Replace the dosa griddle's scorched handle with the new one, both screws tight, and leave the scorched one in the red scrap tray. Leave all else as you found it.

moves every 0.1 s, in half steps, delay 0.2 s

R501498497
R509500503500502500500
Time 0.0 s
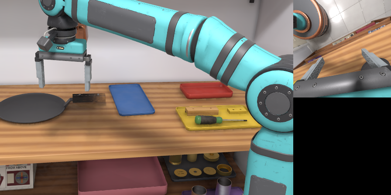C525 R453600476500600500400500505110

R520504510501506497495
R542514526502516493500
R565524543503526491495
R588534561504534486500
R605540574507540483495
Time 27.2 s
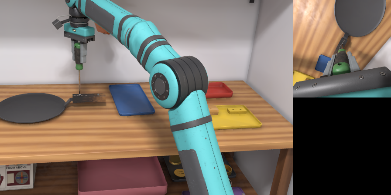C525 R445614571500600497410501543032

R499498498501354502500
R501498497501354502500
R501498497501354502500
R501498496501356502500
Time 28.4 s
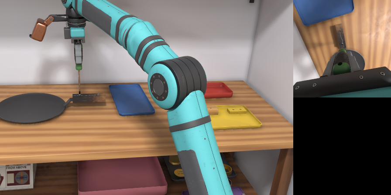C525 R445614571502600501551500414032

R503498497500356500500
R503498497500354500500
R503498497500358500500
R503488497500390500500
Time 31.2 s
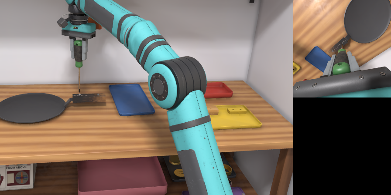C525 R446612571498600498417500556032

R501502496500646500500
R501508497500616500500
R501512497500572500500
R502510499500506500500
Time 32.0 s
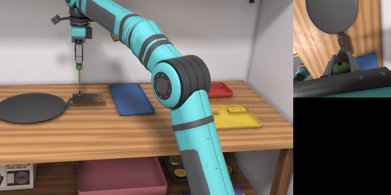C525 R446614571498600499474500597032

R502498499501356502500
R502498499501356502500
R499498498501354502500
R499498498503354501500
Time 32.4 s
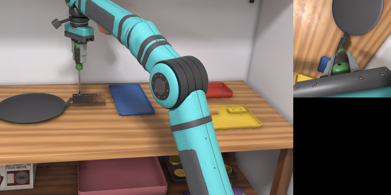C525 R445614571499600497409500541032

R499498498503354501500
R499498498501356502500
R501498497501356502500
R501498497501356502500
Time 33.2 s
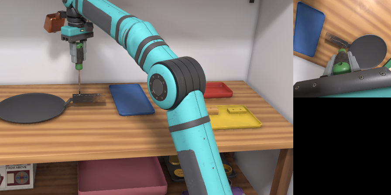C525 R445614571502600499455501411032

R501498497498356501500
R501498497500356500500
R503498495500356500500
R503498495500354500500
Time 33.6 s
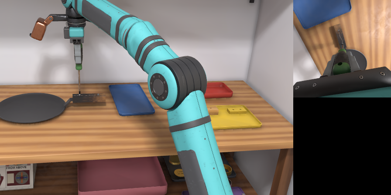C525 R445614571502600501534500406032

R503498497500354500500
R503498497499354498500
R503496497500354500500
R503496497500376500500
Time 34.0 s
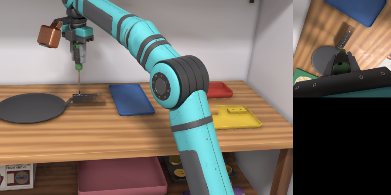C525 R445614571501600503592500461032

R503498497500418500500
hold
hold
hold
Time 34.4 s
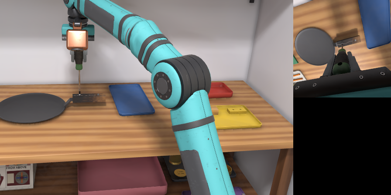C525 R445614571499600503597500523032

hold
R501484497
R501474497500508500500
R501474497500546500500
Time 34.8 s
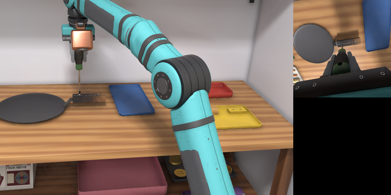C525 R445614571499600503597500526032

R501486497500590500500
R500494500500622500500
R500498500500638500500
R502498499501642502500
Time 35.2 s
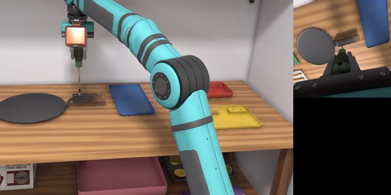C525 R445611571501600502599500488032

R501496497501644502500
R501496497501644502500
R502496499501644502500
R502496499500644500500
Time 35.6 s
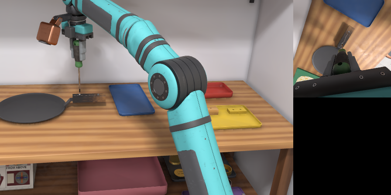C525 R445611571502600502568500427032

R502496499500646500500
R502496499500646500500
R503496501500646500500
R504496501500646500500
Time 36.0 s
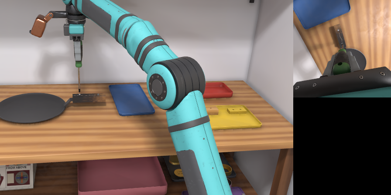C525 R445611571502600499493499400032

R504496499502644499500
R504496499502644499500
R503496497502644499500
R504496499500646500500
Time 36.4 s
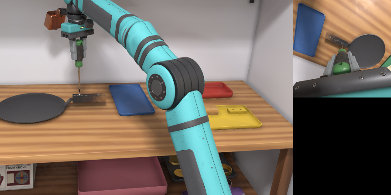C525 R445611571501600498417500445032

R505496496500646500500
R505496496500646500500
R505496496500644500500
R503496497500644500500
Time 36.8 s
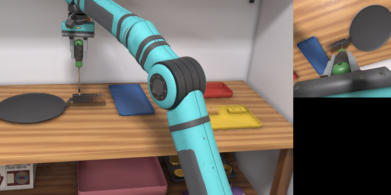C525 R445611571499600498403499523032

R503496497500644500500
R503498495500646500500
R503502495500642500500
R501508496498608501500
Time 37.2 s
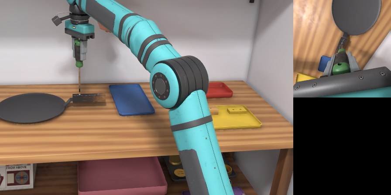C525 R446611571497600500450499586032

R501512497
R502510499498492501500
R502504499500430500500
R502500499500386500500
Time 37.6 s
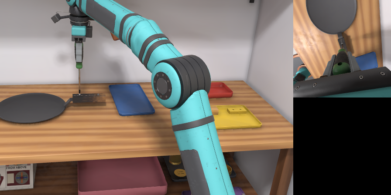C525 R446613571497600500490500600032

R502498499502366499500
R500498500502358499500
R500496500503356501500
R500496500501356502500
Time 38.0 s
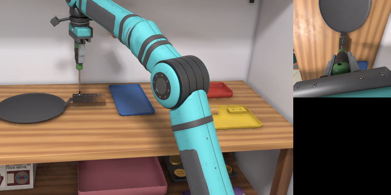C525 R446614571498600498437500578032

R501496497501356502500
R501496497501354502500
R501496497501354502500
R499496498501354502500
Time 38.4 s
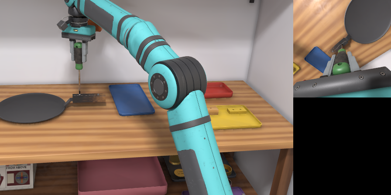C525 R445614572500600497400500508032

R499496498501356502500
R499496496501356502500
R501496496501354502500
R501496496501354502500
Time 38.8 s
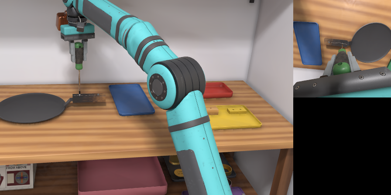C525 R445614571502600498426500433032

R501496497498354501500
R501496497498356501500
R501496497498356501500
R503496495500354500500
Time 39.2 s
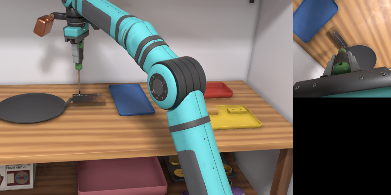C525 R445614571503600500508500400032

R503496495500354500500
R503496495500354500500
R503496497500354500500
R503496497500356500500
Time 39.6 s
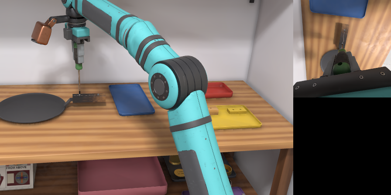C525 R445614571502600502572500430032

R503496497500356500500
R503488497500384500500
R503476497500426500500
R501472497500494500500
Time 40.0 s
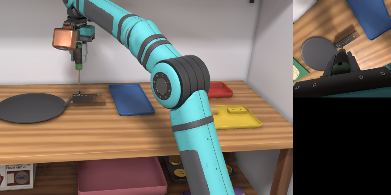C525 R445614571499600503599500511032

R501482497500560500500
R499492498500610500500
R500498500500632500500
R502498499500640500500
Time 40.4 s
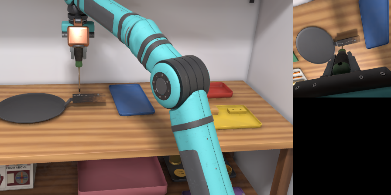C525 R445611571500600502600500504032

R502498499500644500500
R501496497501644502500
R502496499501646502500
R502494499501646502500
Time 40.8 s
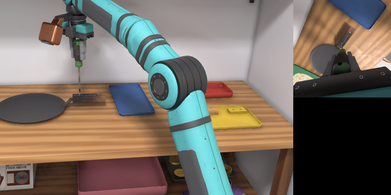C525 R445611571502600501574499432032

R502496499500646500500
R502496499500644500500
R502496499500644500500
R504496499502644499500
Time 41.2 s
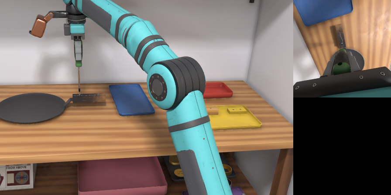C525 R445611571502600499491499400032

R504496499502646499500
R504496499500646500500
R504496499500646500500
R504496499500644500500
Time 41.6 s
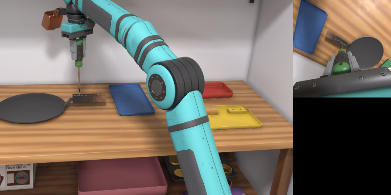C525 R445611571502600498428500431032

R504496499500644500500
R503496497500644500500
R505496496500644500500
R504496494499646498500
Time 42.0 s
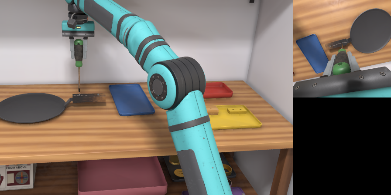C525 R445611572499600498401499515032

R504496494499646498500
R503498495499646498500
R501502497500644500500
R501504497500624500500
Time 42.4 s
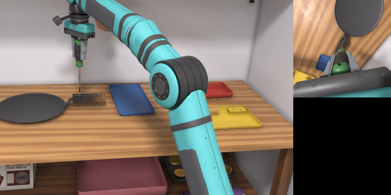C525 R446611571498600499435500576032

R501502497500582500500
hold
hold
hold
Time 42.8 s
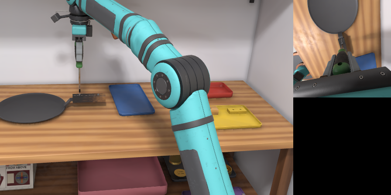C525 R446612571498600500492500600032

R503496497500502500500
hold
hold
R502504499
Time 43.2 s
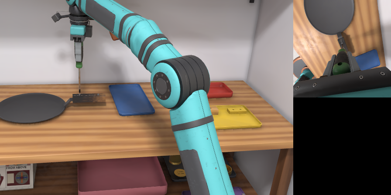C525 R446612571498600500496500600032

R502512499501494502500
R502512499501456502500
R502504499500412500500
R502500499500378500500
R502500499502362499500
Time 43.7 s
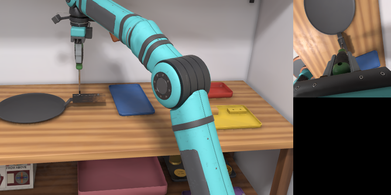C525 R446614571497600499477500597032

R502500499503356501500
R502500499503356501500
R500500500502354499500
R500500500502354499500
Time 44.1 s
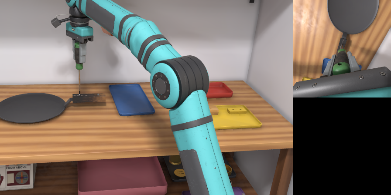C525 R446614571498600498415500552032

R499500498502354499500
R499500498501354502500
R499500498501354502500
R499500498501354502500
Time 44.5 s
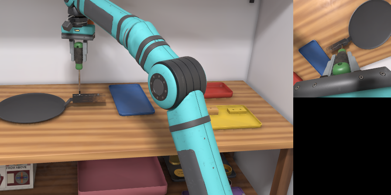C525 R445614571501600498401500484032

R501500496501354502500
R501500496501354502500
R501500496500354500500
R501500497500356500500
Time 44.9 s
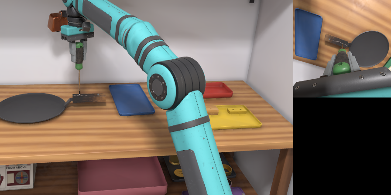C525 R445614571502600499453500412032

R501500497500356500500
R503500495500354500500
R503500495500354500500
R503500495500354500500
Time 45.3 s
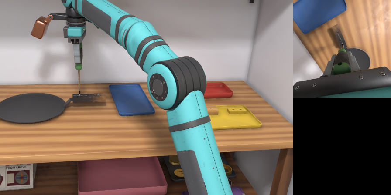C525 R445614571502600501522500402032

R503500497500354500500
R503500497500354500500
R503500497500354500500
R503500497499358498500
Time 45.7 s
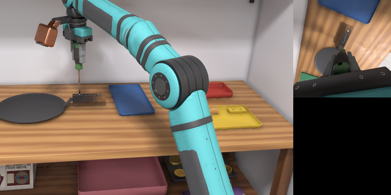C525 R445614571500600503591501458032

R503490497499396498500
R503478497500450500500
R506474498500514500500
R512476498501566502500
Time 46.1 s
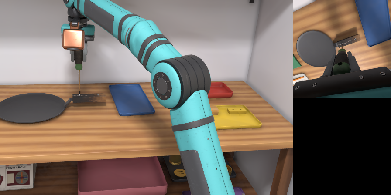C525 R445613571499600502598500517032

R516486499501606502500
R519492500499628504500
R521496499499638504500
R521496499499642504500
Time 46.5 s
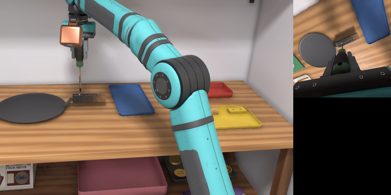C525 R447611571500600502598501481032

R521496499499644504500
R520496497499646504500
R520496497499646504500
R518496498499646504500
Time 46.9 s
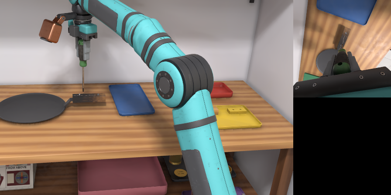C525 R450611571500600502555502417032

R518496498499646504500
R518496498499646504500
R518496498499646504500
R518496498499646503500
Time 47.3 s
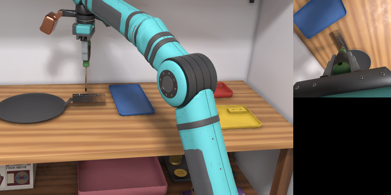C525 R453611571499600502467501406032

R518496498499646503500
R518496498499646503500
R518496498499644503500
R517496501499644503500
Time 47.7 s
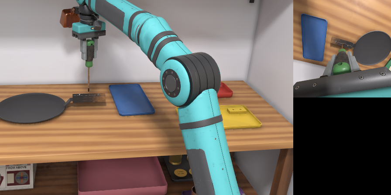C525 R455611571499600502408499460032

R517496501497646503500
R515496501497646503500
R517496501497646503500
R517496501497646503500
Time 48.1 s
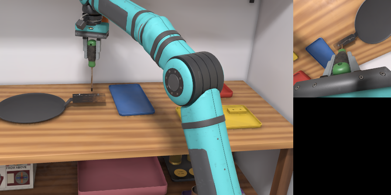C525 R458611572498600502408497539032

R518496502496646501500
R518496502496646501500
R520496502496646501500
R520496502497644503500
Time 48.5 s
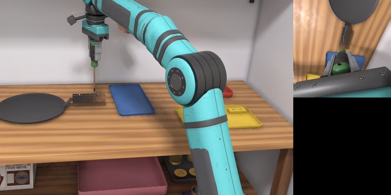C525 R460611572498600502457497590032

R520496502497640503500
R515496501497618503500
R513496500498590501500
R508496497498558501500
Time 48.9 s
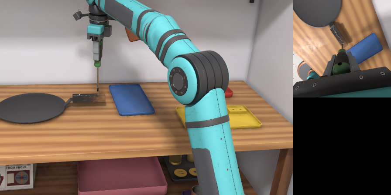C525 R463611573498600502534499594032

hold
R503496497
hold
hold
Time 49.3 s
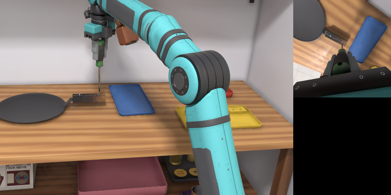C525 R464611573498600502563500578032

hold
R499500503
R496504506
R494510506
R495514504
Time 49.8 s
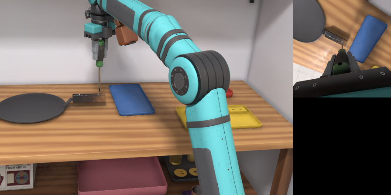C525 R464611573498600502563500577032

R498516501
R501516497501492502500
R501510497501454502500
R502504499500410500500
